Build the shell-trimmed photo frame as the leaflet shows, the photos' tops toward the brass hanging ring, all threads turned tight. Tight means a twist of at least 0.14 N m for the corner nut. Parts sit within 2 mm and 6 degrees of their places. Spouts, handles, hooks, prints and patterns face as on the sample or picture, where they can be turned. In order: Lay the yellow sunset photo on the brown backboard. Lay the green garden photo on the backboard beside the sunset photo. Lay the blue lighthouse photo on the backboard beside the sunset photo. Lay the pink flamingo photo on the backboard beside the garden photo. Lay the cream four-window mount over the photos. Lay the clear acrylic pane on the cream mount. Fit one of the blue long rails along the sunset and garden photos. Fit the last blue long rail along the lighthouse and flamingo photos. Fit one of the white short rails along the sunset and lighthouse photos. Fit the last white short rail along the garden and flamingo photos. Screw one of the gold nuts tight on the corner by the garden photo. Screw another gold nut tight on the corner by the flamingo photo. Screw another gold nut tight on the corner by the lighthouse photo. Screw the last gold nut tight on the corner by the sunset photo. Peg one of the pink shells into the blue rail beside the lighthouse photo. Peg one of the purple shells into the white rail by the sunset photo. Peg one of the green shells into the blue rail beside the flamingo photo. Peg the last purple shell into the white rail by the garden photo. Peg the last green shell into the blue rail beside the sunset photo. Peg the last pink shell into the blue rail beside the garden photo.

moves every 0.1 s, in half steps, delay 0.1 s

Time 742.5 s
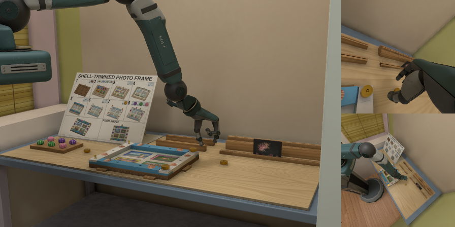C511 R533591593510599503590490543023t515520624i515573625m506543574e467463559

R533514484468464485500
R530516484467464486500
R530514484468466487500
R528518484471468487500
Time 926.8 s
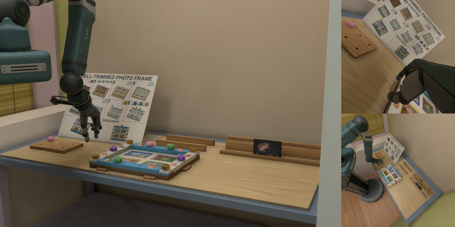C511 R424587608502600498538501592024t515519624i515574625m507544574e425448596

R403506601501464501500
R402506600501466501500
R402504600501470501500
R400504601501472501500
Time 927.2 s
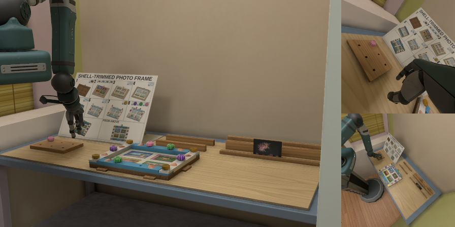C511 R402588631502600499512501599024t515519624i515574625m507544574e402447603

R402504600501474501500
R403506598501476501500
R406506598501480501500
R408506593501482501500
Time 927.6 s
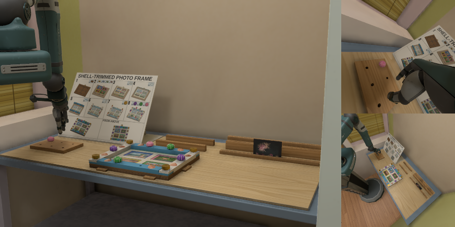C511 R383590651502600499495501600024t515519624i515574625m507544574e388451605

R417508584501484501500
R442522555501490501500
R472534526
R492526506501498501500
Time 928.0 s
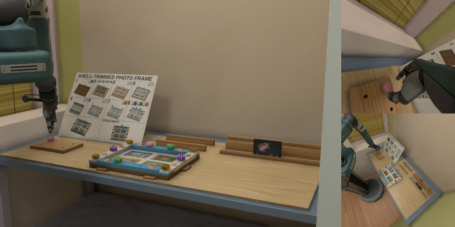C511 R371593663502600500487501599024t515519624i515574625m507544574e382456606

R499510501
hold
R501500499500500500500
R501502499
R501514499
